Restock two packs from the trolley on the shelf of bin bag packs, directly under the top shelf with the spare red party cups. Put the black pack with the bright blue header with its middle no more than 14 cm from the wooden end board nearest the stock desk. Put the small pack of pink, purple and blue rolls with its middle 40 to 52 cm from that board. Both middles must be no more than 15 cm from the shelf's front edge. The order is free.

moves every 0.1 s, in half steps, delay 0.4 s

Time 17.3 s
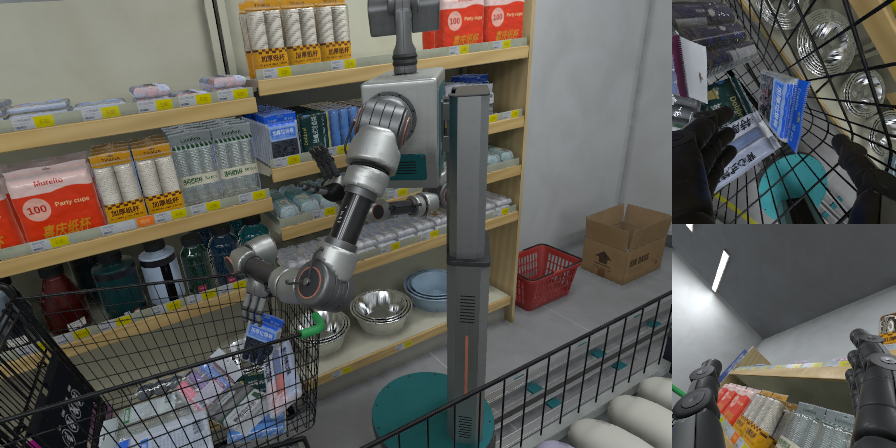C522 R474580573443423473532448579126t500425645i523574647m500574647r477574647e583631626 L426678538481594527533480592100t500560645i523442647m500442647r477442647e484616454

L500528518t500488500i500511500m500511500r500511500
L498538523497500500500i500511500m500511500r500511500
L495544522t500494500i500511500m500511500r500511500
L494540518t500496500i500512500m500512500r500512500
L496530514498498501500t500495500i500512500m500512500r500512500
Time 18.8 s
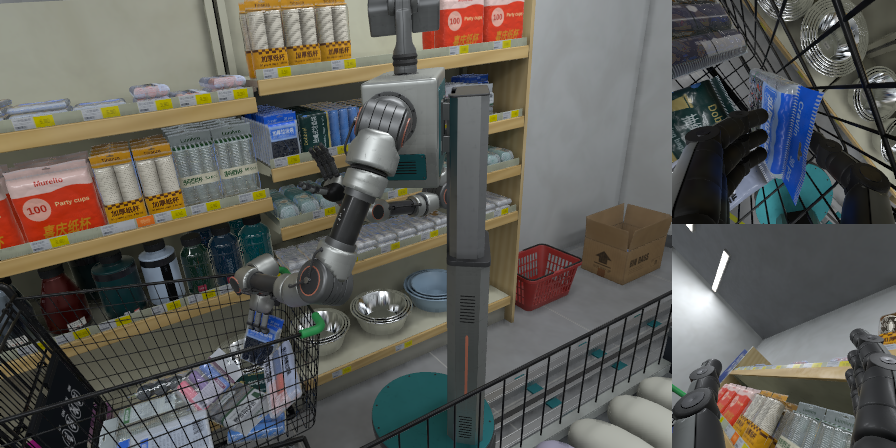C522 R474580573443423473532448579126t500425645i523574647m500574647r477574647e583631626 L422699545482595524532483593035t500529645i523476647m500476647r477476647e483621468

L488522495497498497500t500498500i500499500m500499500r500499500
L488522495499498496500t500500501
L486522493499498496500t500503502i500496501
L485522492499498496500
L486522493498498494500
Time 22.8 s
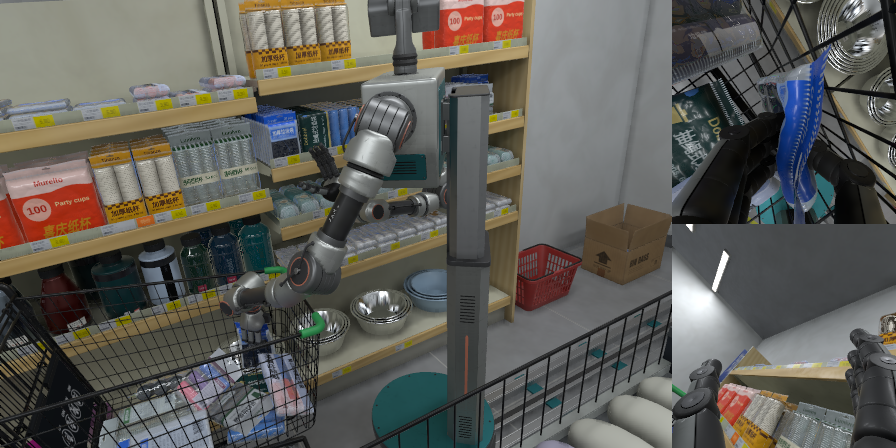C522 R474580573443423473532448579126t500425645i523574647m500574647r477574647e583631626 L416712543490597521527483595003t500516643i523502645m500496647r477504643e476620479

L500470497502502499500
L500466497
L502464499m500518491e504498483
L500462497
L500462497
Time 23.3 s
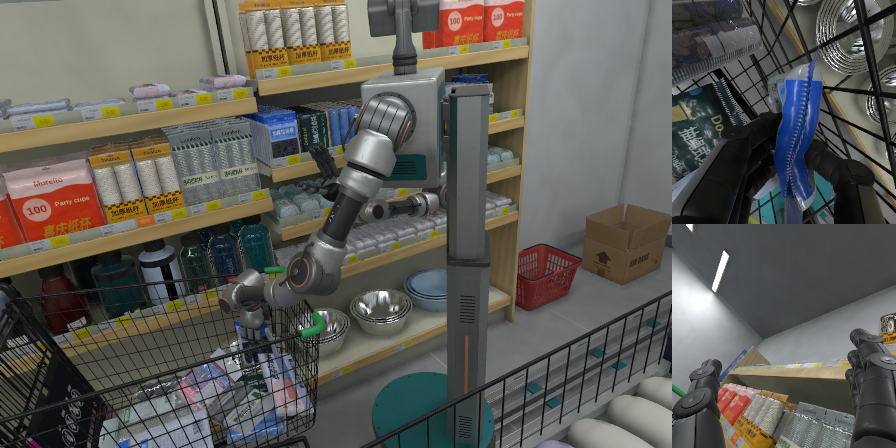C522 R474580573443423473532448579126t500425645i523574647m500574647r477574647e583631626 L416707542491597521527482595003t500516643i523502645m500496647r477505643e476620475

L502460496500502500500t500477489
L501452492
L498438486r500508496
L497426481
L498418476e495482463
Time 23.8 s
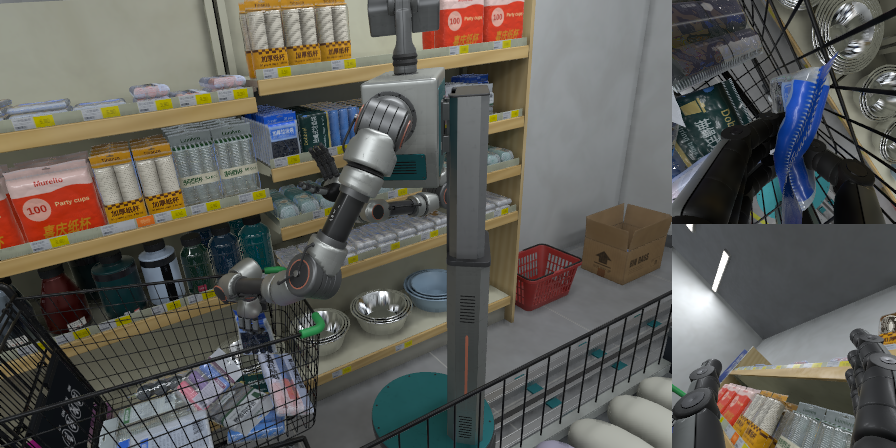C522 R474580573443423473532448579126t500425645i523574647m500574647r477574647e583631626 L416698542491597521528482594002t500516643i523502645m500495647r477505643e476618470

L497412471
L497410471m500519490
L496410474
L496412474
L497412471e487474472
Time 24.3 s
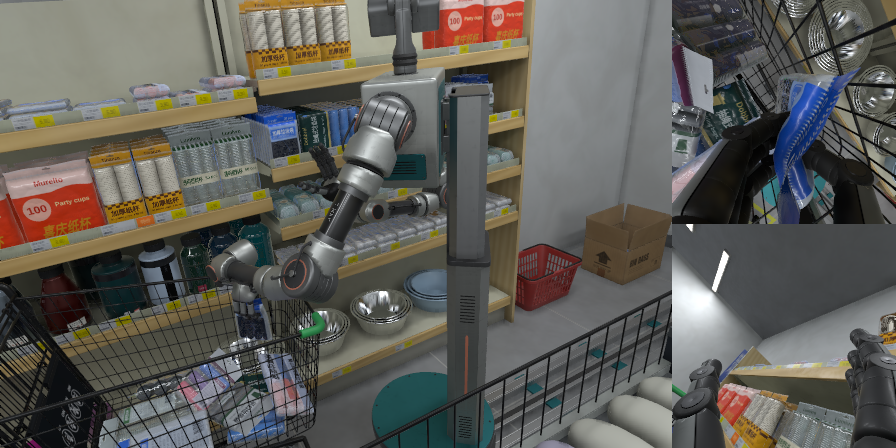C522 R474580573443423473532448579126t500425645i523574647m500574647r477574647e583631626 L416679536491597521528482594002t500515643i523503645m500495648r477505644e475613459

L497410471
L496412474
L496418474
L497432479r500509495
L497452487
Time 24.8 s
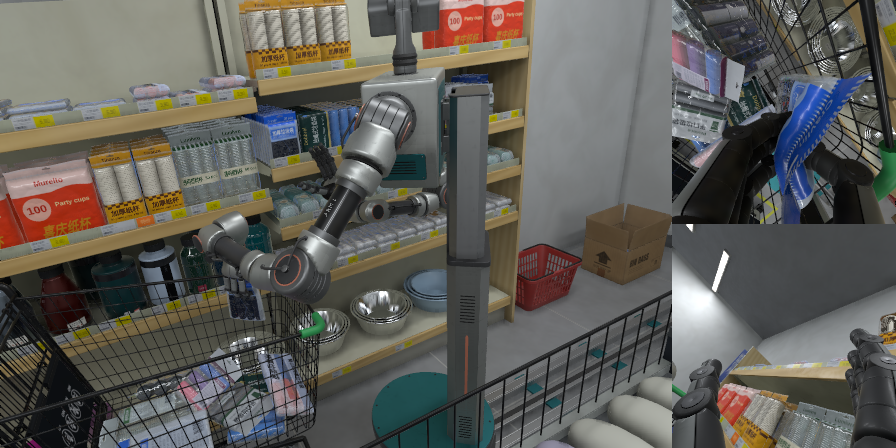C522 R474580573443423473532448579126t500425645i523574647m500574647r477574647e583631626 L415651528490597521528482594002t500515643i523504645m500495648r477505644e471605450

L498474491
hold
L500498500
hold
hold
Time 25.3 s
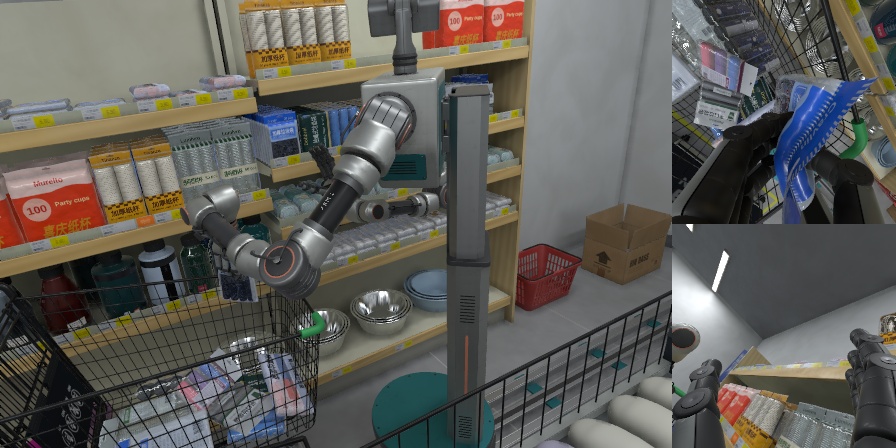C522 R474580573443423473532448579126t500425645i523574647m500574647r477574647e583631626 L415636523491597521528482594002t500515643i523504644m500495648r477505643e468599445

hold
hold
hold
hold
hold
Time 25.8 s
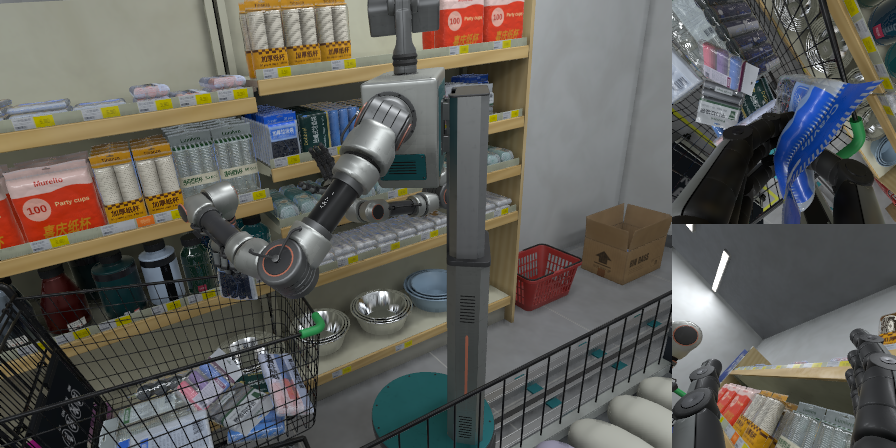C522 R474580573443423473532448579126t500425645i523574647m500574647r477574647e583631626 L415635523491597521528482594002t500515643i523504644m500495648r477505644e468599445

L497492505501502504500
L492484509501508510500
L486474517500514516500e491498508
L481464524500518521500e488496510
L478456527499520527500
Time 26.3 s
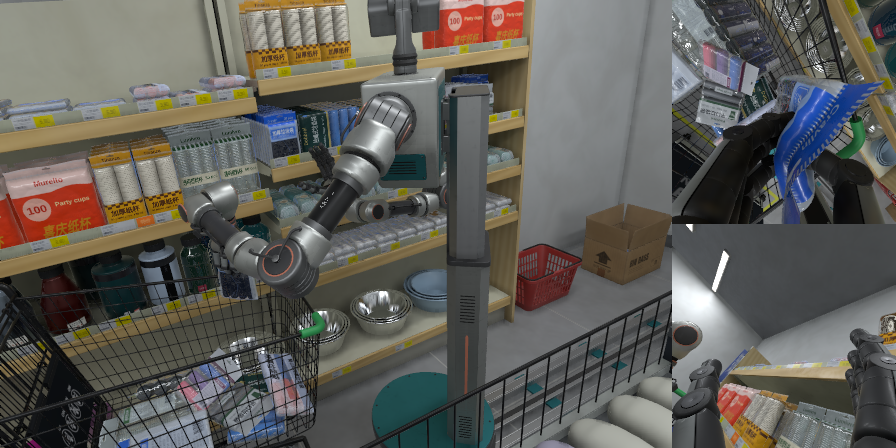C522 R474580573443423473532448579126t500425645i523574647m500574647r477574647e583631626 L415635523491597521529482594002t500515643i523505644m500495648r477505644e467599446

L476454528501522528500
L479454528501524528500
L482452528499524527500
L483450530498524528500
L487452532498524528500
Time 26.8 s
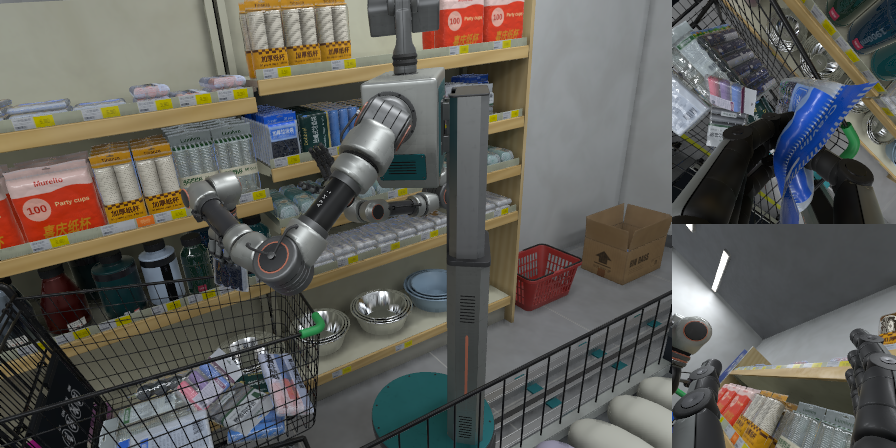C522 R474580573443423473532448580126t500425645i523574647m500574647r477574647e583631626 L409626529476594523546490588002t500515643i523505644m500495648r477505643e464597447

L489452530499524527500
L492450528499524527500
L494452526498524528500e491492502
L496452527498524528500
L501452528498524528500
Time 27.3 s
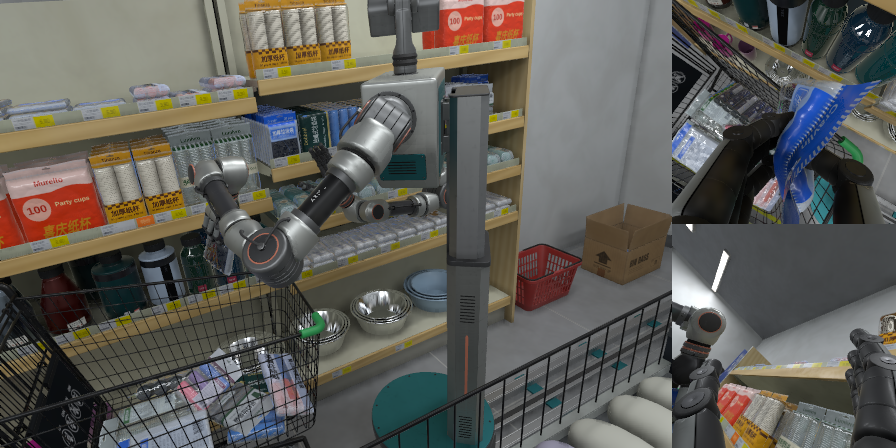C522 R474580573443423473532448580126t500425645i523574647m500574647r477574647e583631626 L404613538458586529566507575002t500515643i523505644m500495648r477506643e459592449

L502452527496524529500
L504452526496524529500
L508454525496524527500
L509454523496524527500
L512454524495524528500
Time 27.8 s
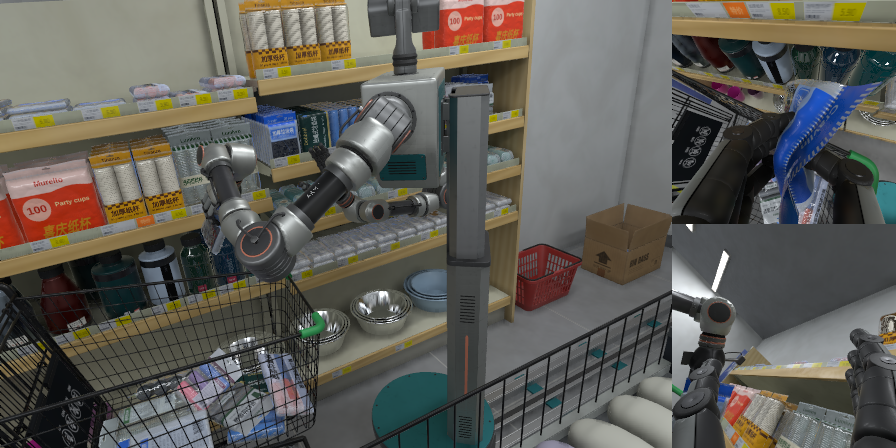C522 R474580573443423473532448580126t500425645i523574647m500574647r477574647e583631626 L402598546443572539577531556002t500515643i523505644m500495648r477506643e456589449

L514454522495522528500
L517458523495522528500
L521458522495524528500i500509495
L521458519495524528500
L524462519495524528500
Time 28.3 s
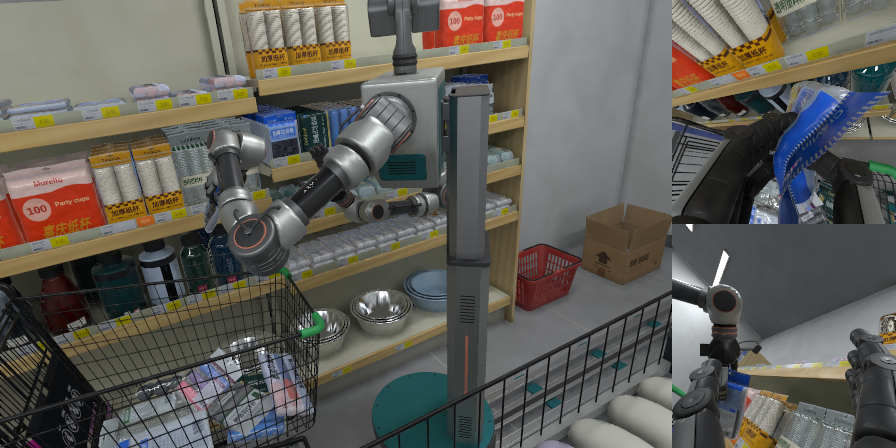C522 R474580573443423473532448579126t500425645i523574647m500574647r477574647e583631626 L405586553436559549577552538002t500515643i523505644m500495648r477506643e454584449

L527462519492524528500e499492496
L528464518492522528500e498490494
L530466517495522528500e499486490
L533466514495522528500m500520490
L534466513492524528500
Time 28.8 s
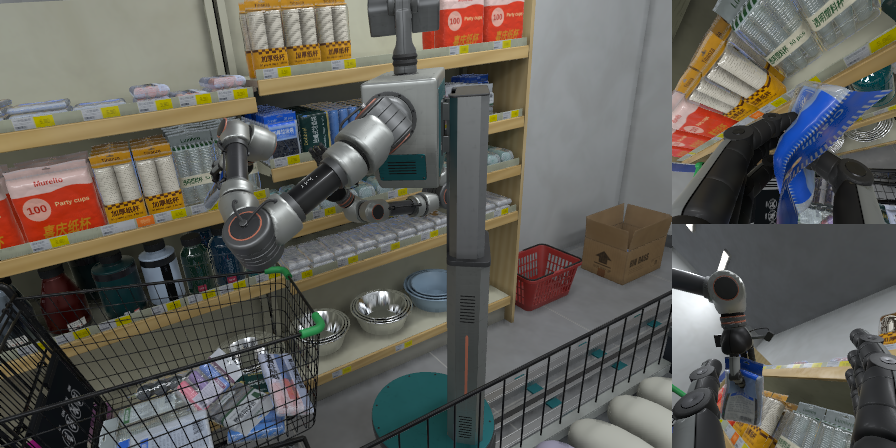C522 R474580573443423473532448579126t500425645i523574647m500574647r477574647e583631626 L411573559434544561564575515002t500515643i523506644m500495648r477506643e452581447

L536470511492524528500
L539472512494522526500
L540474510493522529500
L541476508493522529500
L542478506494522526500
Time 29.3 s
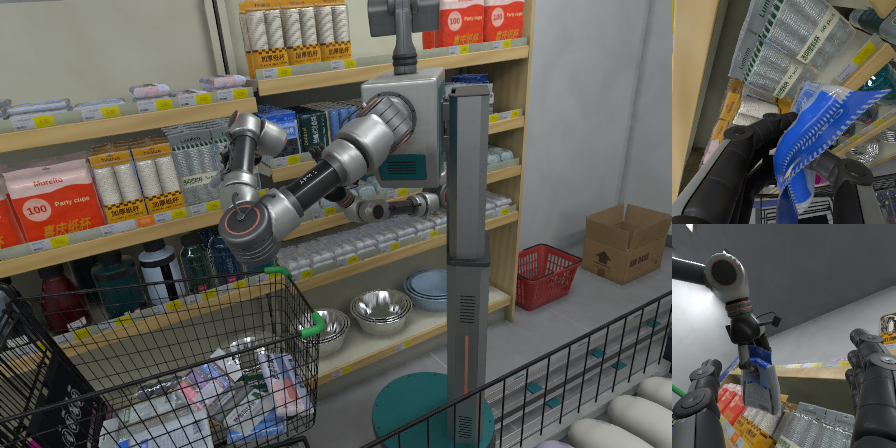C522 R474580573443423473532448579126t500425645i523574647m500574647r477574647e583631626 L420565563438533571545589498002t500515643i523506644m500495648r477506643e452576444

L539480506494520524500
L528486505496514517500
L518492503498510510500
hold
L502498499500502503500
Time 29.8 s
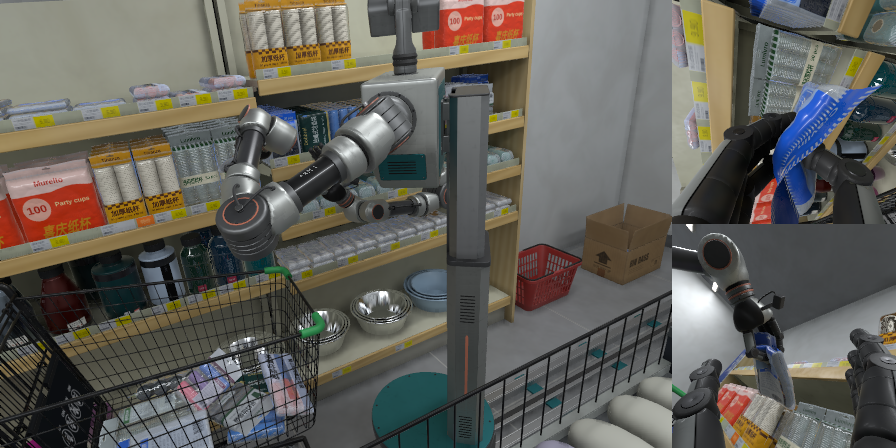C522 R474580573443423473532448579126t500425645i523574647m500574647r477574647e583631626 L432557566447522582516597484002t500515643i523506644m500495648r477507642e452571440

L500500500r500506497
hold
hold
B498499500
B496496500
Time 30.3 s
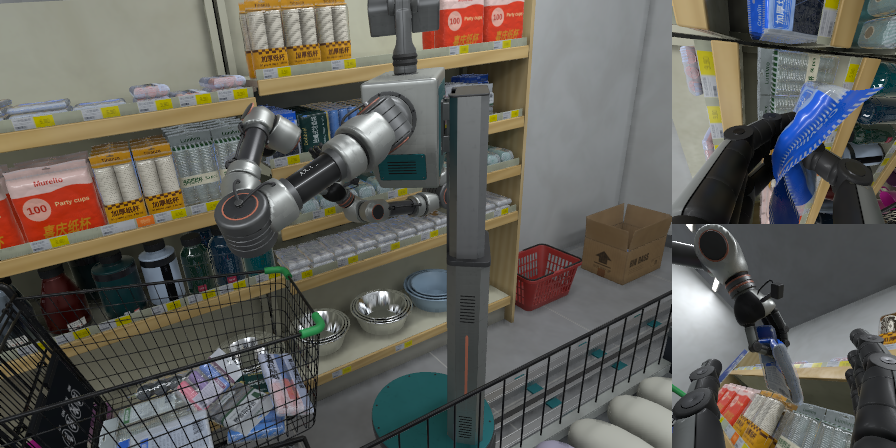C522 R474580573443423473532448579126t500425645i523574647m500574647r477574647e583631626 L434556566450521584510598482001t500514643i523506644m500495648r477508642e453570439

B493493500
L503498503t500478489 B489491499
B487488499
B484485499
B481483499
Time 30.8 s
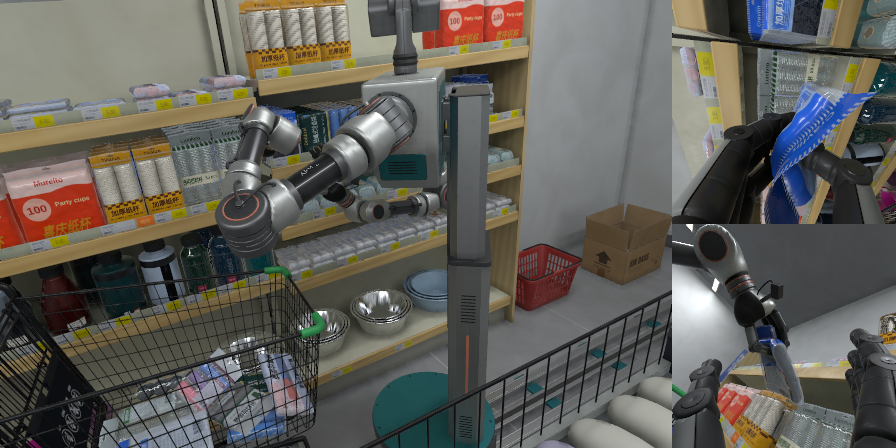C522 R475580574443423473532448579126t500425645i523574647m500574647r477574647e585631627 L436557567450521584511598482001t500514642i523506644m500495648r477508642e455570440

B478481499
B476478499
Lr500505497 B474475499
B470474499
B468471498
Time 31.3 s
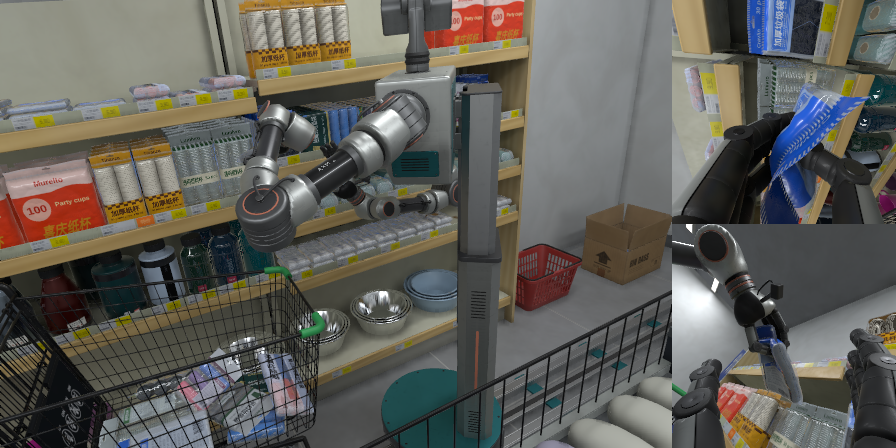C522 R486580579443423473532448579126t500425645i523574647m500574647r477574647e597631632 L446557573450521584511598482000t500513642i523506644m500495648r477509642e466570446

B466468498
B463467498
B462465498
B460463498
B458461498
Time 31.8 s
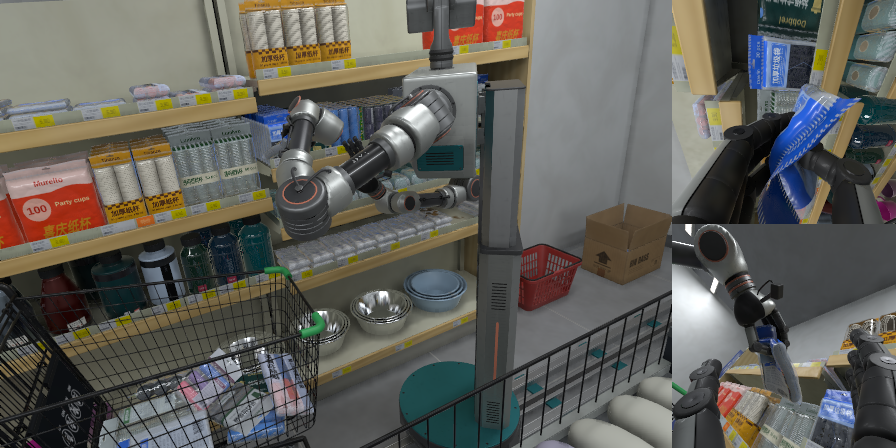C522 R505580589443423473533448579126t500425645i523574647m500574647r477574647e618631642 L466557583450521584510598482000t500513642i523505644m500495648r477510641e486570457

B456459498
B454457498
B453456498
B452455498
B451453497
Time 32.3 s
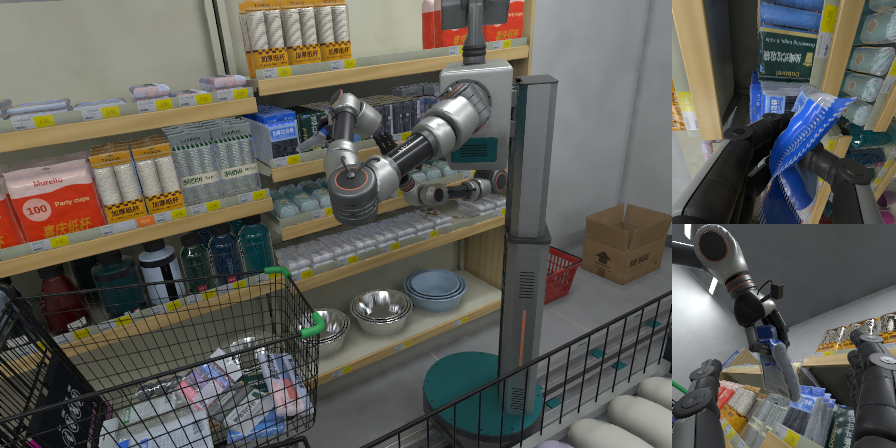C522 R533580603442423474533448579126t500425645i523574647m500574647r477574647e647631656 L493557597451521585510598482000t500513642i523505644m500495648r477510641e513570471

B449452497
B448452498
B448451498
B448449497
B447449497
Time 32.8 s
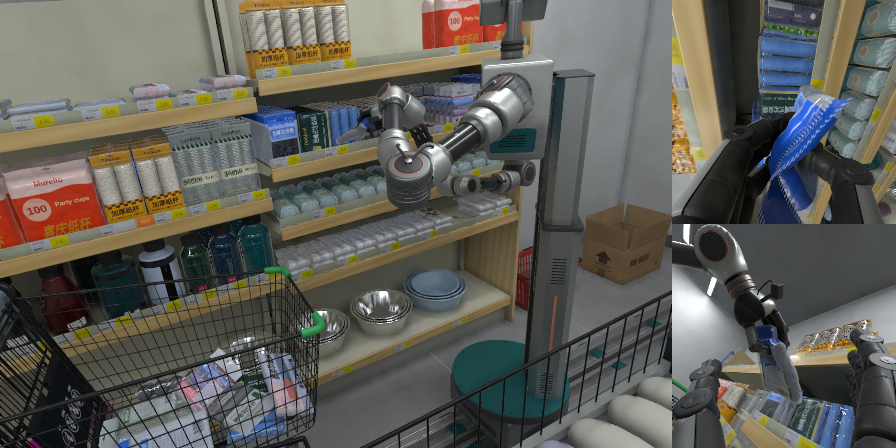C522 R566580620442423474534448579126t500425645i523574647m500574647r477574647e681631672 L527557615452521585510598482000t500513642i523505644m500495648r477510641e545570489

B446449497
B447448497
B447448498
B447449498
B448449497
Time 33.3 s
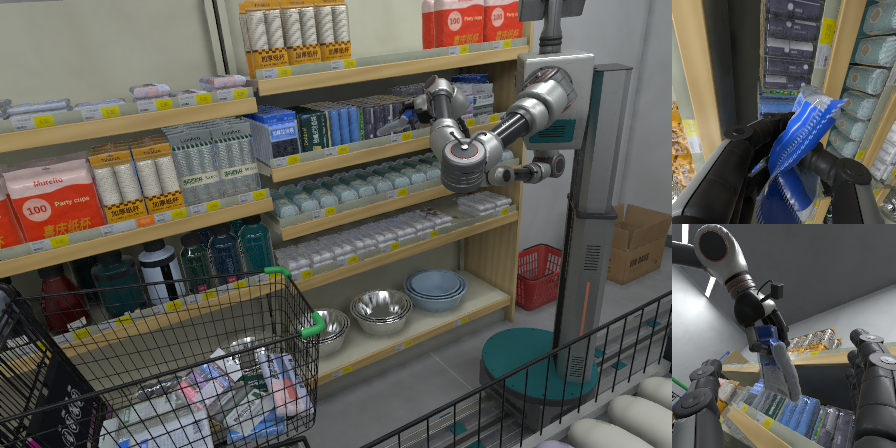C522 R607580641442423475535448578126t500425645i523574647m500574647r477574647e718631690 L567557636453521586510598482000t500513642i523505644m500495648r477510641e581570508

B449449497
B449450497
B449450497
B451450498
B452452498
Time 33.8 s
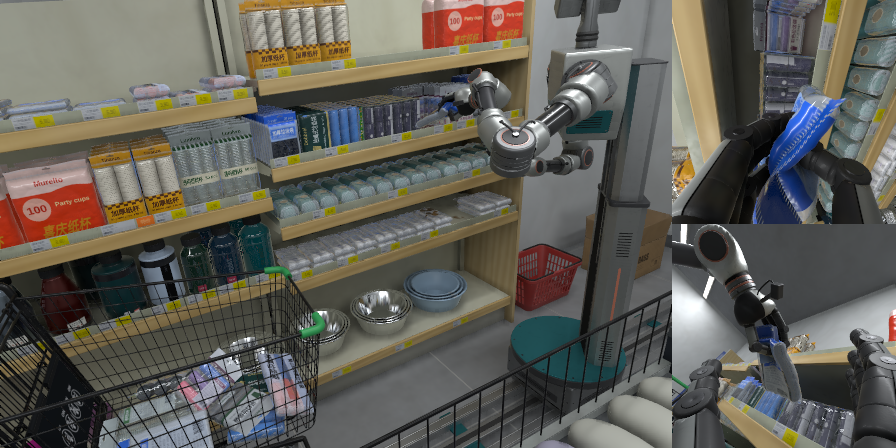C522 R641580658442423475536448578126t500425645i523574647m500574647r477574647e756631708 L601556654453521586510598482000t500513642i523505644m500495648r477510641e617570527

B453454498
B455454497
B456455498
B457457498
B459459498
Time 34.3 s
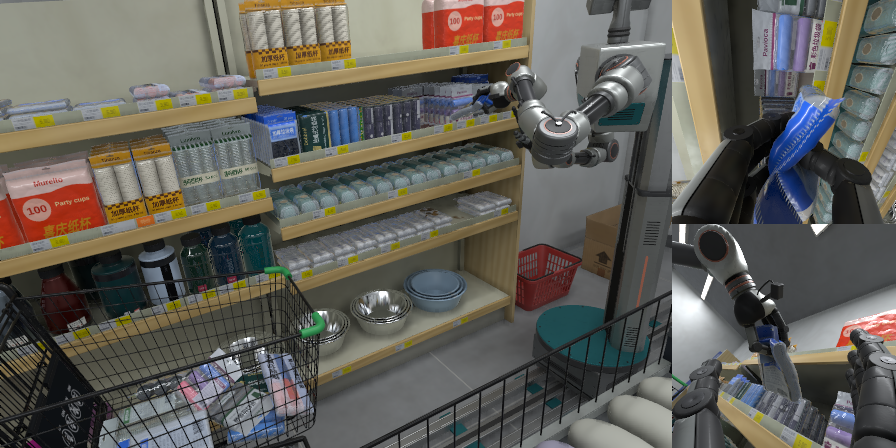C522 R679580678441423476536448578126t500425645i523574647m500574647r477574647e791631725 L640556674454521587510598482000t500513642i523505644m500495648r477510641e650570545

B462461498
B464462498
B466465498
B467467498
B470469498
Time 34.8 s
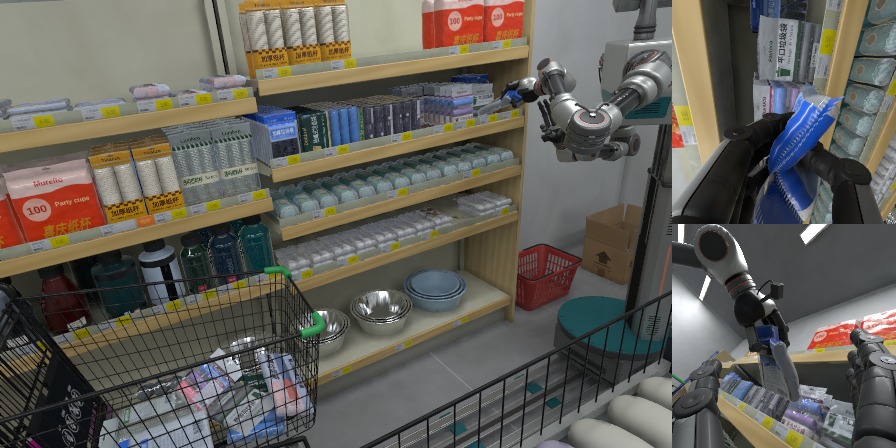C522 R707580692441423477537448577126t500425645i523574647m500574647r477574647e822631739 L667556688455521587509598482000t500513642i523505644m500495648r477510641e679570561

B473471499
B475474499
B477476499
B480479499
B482482499
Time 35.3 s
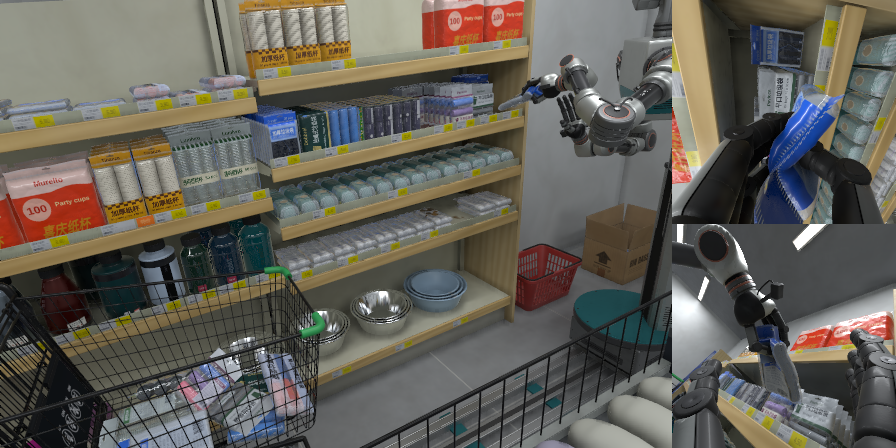C522 R732580705441423477538448577126t500425645i523574647m500574647r477574647e845631750 L693556701456521587509598482000t500513642i523505644m500495648r477510641e701570573

B485484499
B488487499
Lm500520490 B490490499
B493493500
B496496500
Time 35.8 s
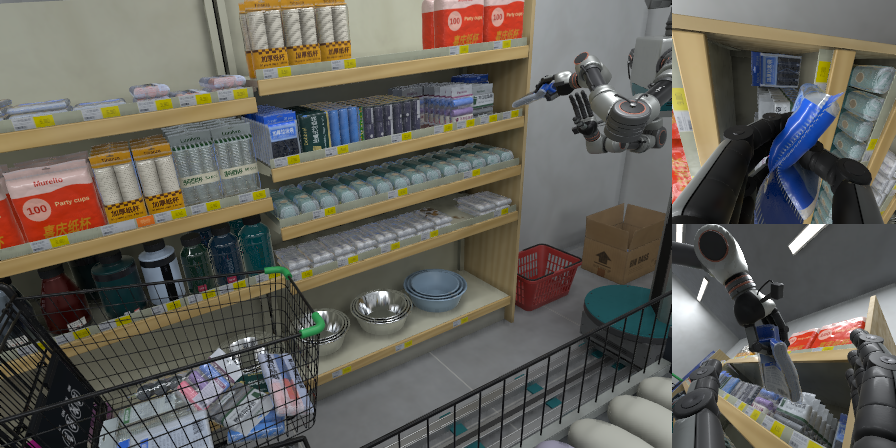C522 R745580712441423477538448577126t500425645i523574647m500574647r477574647e859631757 L706556708456521587509598481000t500513642i523505644m500495648r477511641e715570580

hold
hold
hold
hold
hold
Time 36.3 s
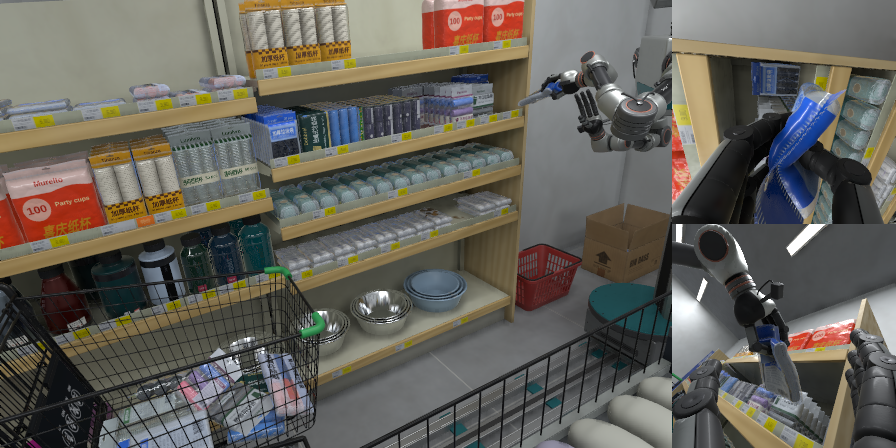C522 R751580714441423477538448577126t500425645i523574647m500574647r477574647e864631759 L711556711456521587509598481000t500513642i523505644m500495648r477511641e719570582

hold
hold
hold
hold
hold
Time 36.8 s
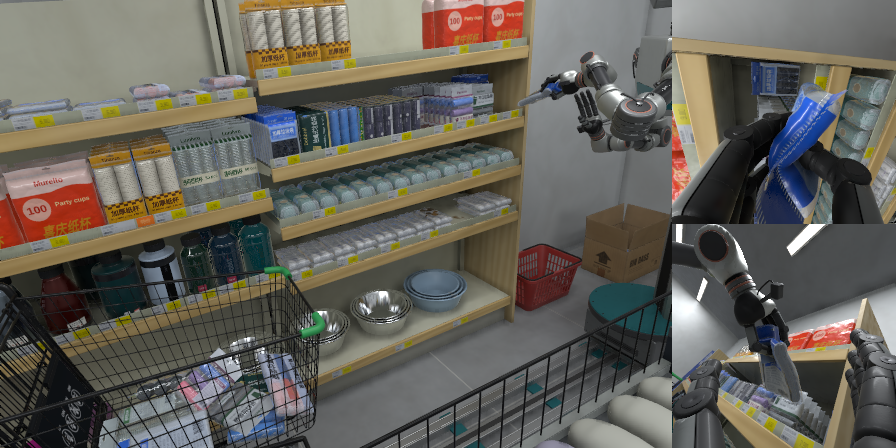C522 R750580714441423477538448577126t500425645i523574647m500574647r477574647e864631759 L711556711456521587509598481000t500513642i523506644m500495648r477510641e719570582

hold
Lt500479489
hold
hold
hold
hold
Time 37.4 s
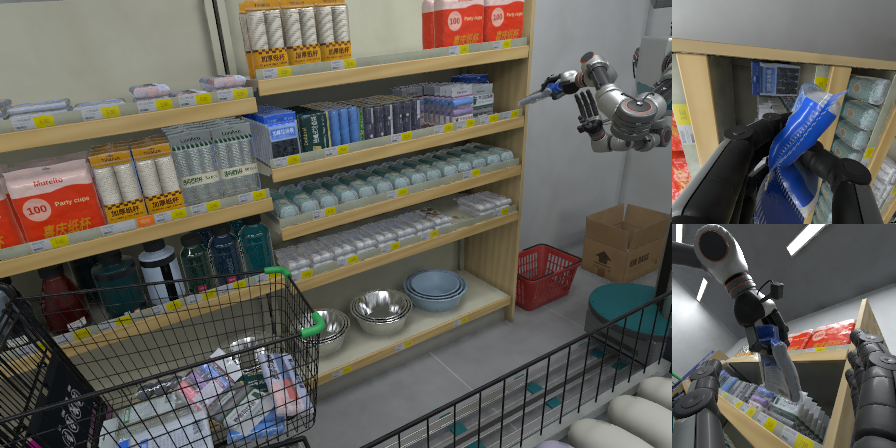C522 R750580714441423477538448577126t500425645i523574647m500574647r477574647e864631759 L711556711456521587509598481000t500512642i523506644m500495649r477510641e719570582

hold
hold
hold
hold
hold
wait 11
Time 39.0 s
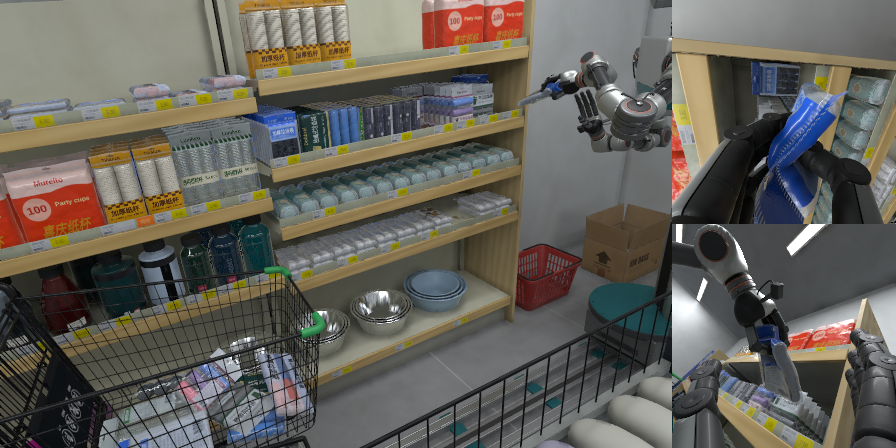C522 R750580714441423477538448577126t500425645i523574647m500574647r477574647e864631759 L711556711456521587509598481000t500512642i523505644m500495649r477510641e719570582

hold
hold
hold
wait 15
L498498507503504500500
L495496515504510502500
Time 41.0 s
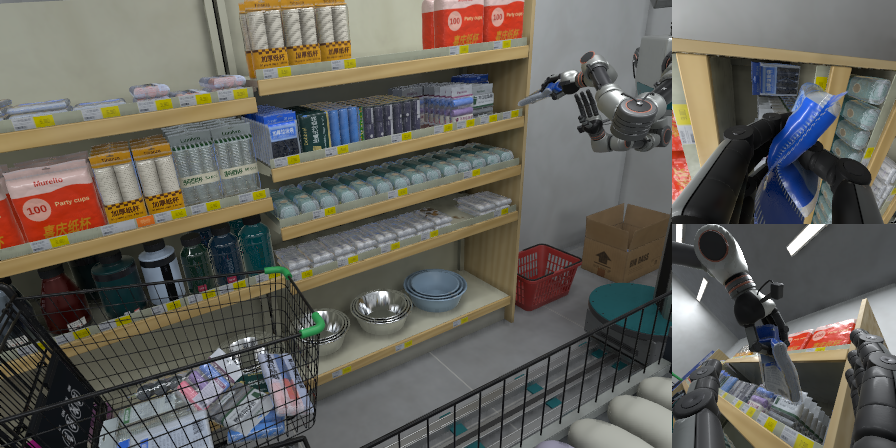C522 R750580714441423477538448577126t500425645i523574647m500574647r477574647e864631759 L711556711456521587509598481000t500512642i523505644m500495649r477510641e719570582

L491494529508518504500
L484494543510522502500
L476496552508518504500
L472496560505514503500
L471498564504508502500
L469500566
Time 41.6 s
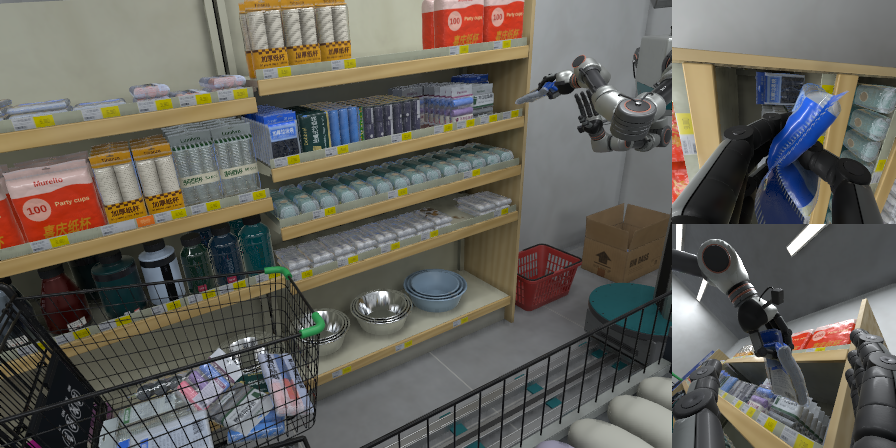C522 R750580714441423477538448577126t500425645i523574647m500574647r477574647e864631759 L708555719468515594505599486000t500512642i523505644m500495649r477510641e718570584

L469504566
L471506561499500498500
L474510553497500500500
L476514549496498498500
L478516548496498498500e485490544
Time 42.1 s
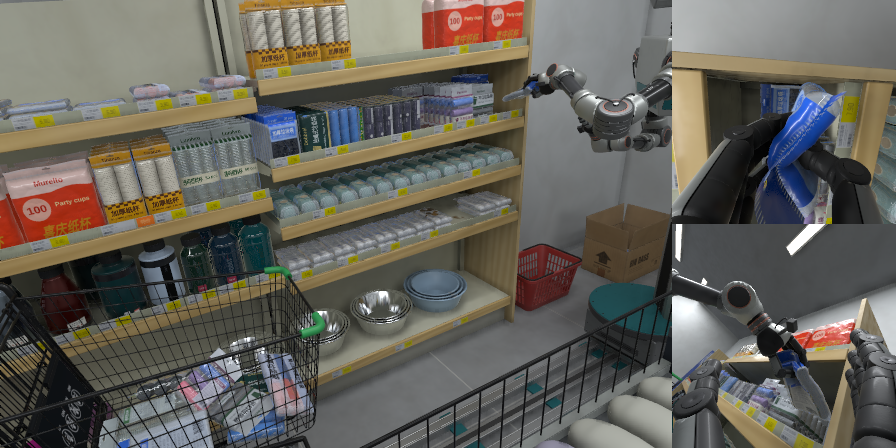C522 R750580714441423477538449577126t500425645i523574647m500574647r477574647e864631759 L700555735473512595503599488000t500512642i523505644m500495649r477510641e711571600

L479516547494500500500e483474538
L479516544493500498500e484474537
L481520540492500496500e486472539
L483522535487500498500e483458533
L486522530483500496500e485454531
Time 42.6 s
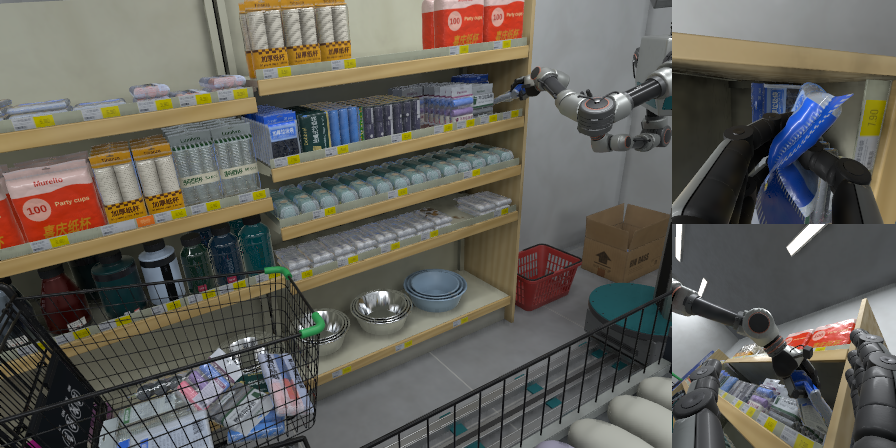C522 R750580714441423477538449577126t500425645i523574647m500574647r477574647e864631759 L693559749473517595504599484000t500512642i523505644m500495649r477510641e706569613

L488524523479498494500
L491528521476500494500
L490528519476500494500
L491522518479500494500
L495516512486500496500
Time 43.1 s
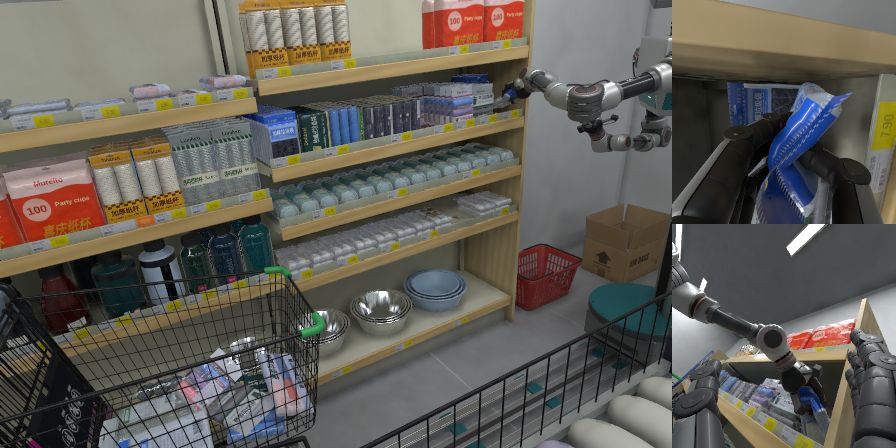C522 R750580714441423477538449577126t500425645i523574647m500574647r477574647e864631759 L688566759473530591509595471000t500512642i523506644m500495649r477510641e702559623

L496510508490500498500
L498506504
hold
hold
hold
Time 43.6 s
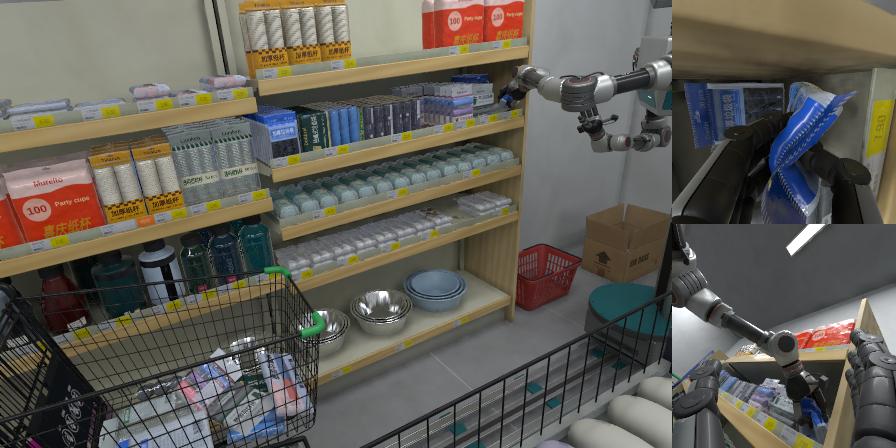C522 R750580714441423477538448577126t500425645i523574647m500574647r477574647e864631759 L686572763475546585513589455000t500512642i523505644m500495649r477510641e701554630

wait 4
Lt500483491i500505496m500516491r500499500
Lt500499498i500487502m500498497r500482505
Lt500518502i500470503m500479499r500462506
Lt500524503i500468502m500474499r500460504
Lt500524502i500475500m500477499r500468500
Lt500519501i500483500m500485499r500484500
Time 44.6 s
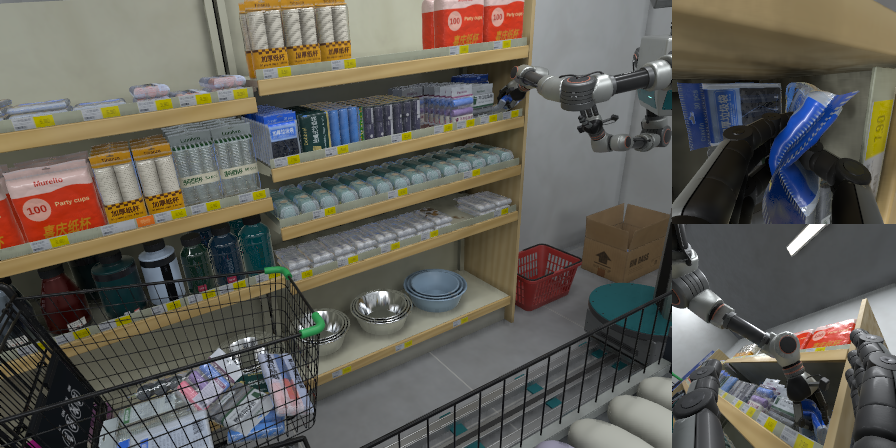C522 R750580714441423477538448577126t500425645i523574647m500574647r477574647e864631759 L686573763475547585513588455005t500515643i523497645m500492647r477500644e701554631

Lt500513500r500494500
Lt500508499
Lt500504499
Lt500501499r500501500
Lt500499500
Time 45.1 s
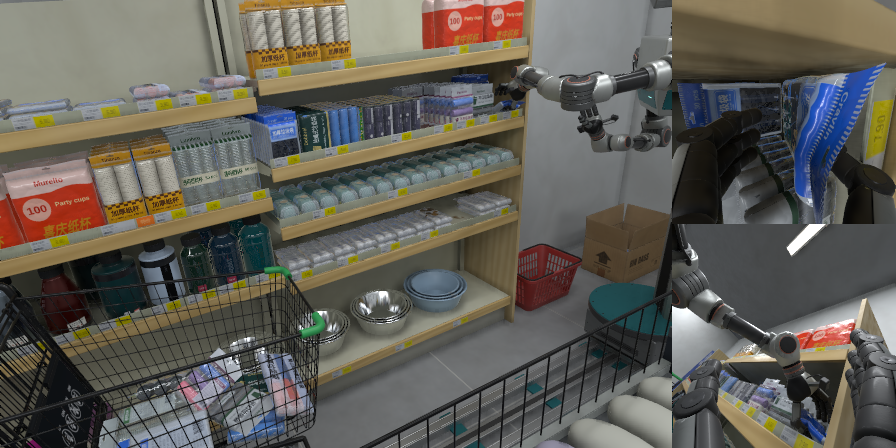C522 R750580714441423477538448577126t500425645i523574647m500574647r477574647e864631759 L686573763475547585513588455059t500542645i523466647m500466647r477464647e701554631

Lt500498500
Lt500497500
Lt500497500
Lt500496500
L500500500t500496500
Lt500496500
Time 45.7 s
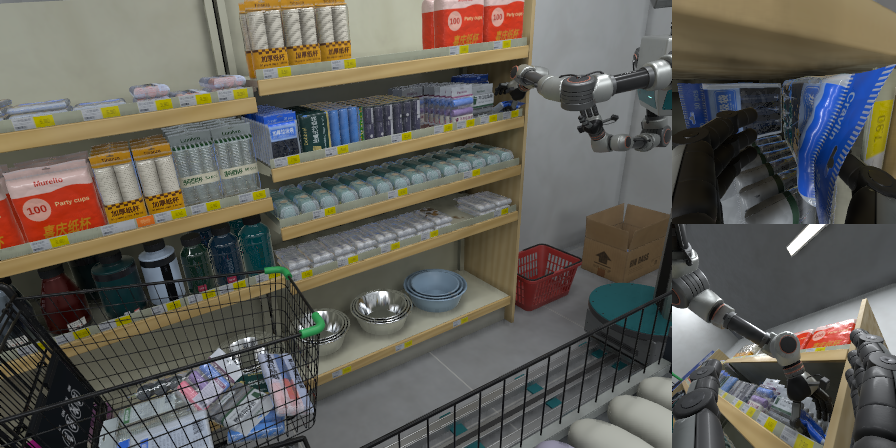C522 R750580714441423477538448577126t500425645i523574647m500574647r477574647e864631759 L686573763475547585513588455058t500540645i523465647m500464646r477465647e701553631

Lt500496500
Lt500496500
hold
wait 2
L502500499
L502500496
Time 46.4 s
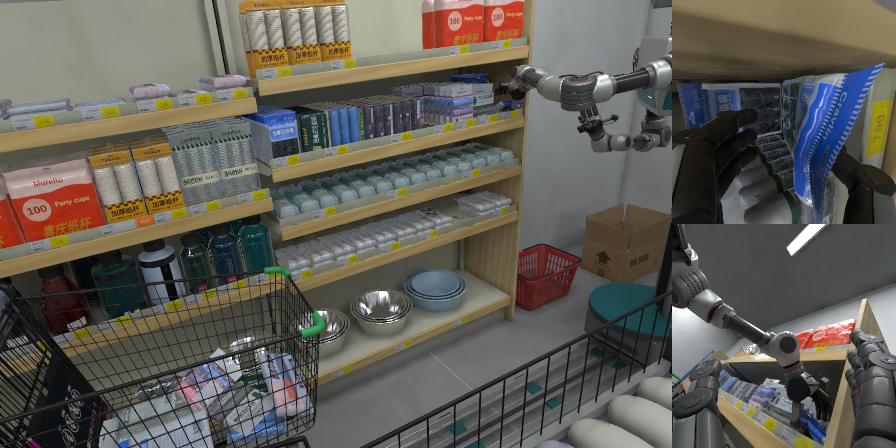C522 R750580714441423477538448577126t500425645i523574647m500574647r477574647e864631759 L686573763475547585513588455055t500537645i523465647m500464646r477465647e701554631

L505498490t500499500
L507498484
L509498479
L510498478
L513498476
L515496471
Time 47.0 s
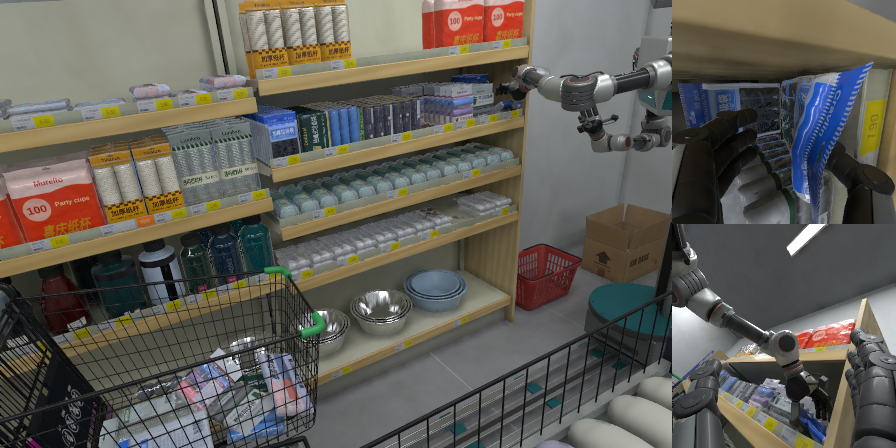C522 R750580714441423477538448577126t500425645i523574647m500574647r477574647e864631759 L687573761475547585513588455054t500537645i523465647m500464646r477465647e701554629

L516494466
L519492463
L520492459t500500501
L521490456t500501500
L524486451
